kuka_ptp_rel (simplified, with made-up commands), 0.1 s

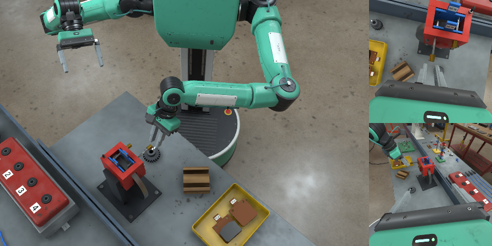R joints -4 68 41 142 -95 75 3, 440 -358 376, 77 36 -53, 53 -82 22, 110. L joints 84 12 -76 92 -112 83 40, 628 -89 234, 33 -26 -91, -61 -80 1, 20. Torso joints 626. Base. Camera 1219 79 1228, -56 -7 -83, -11 99 0

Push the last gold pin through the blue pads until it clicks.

; hold
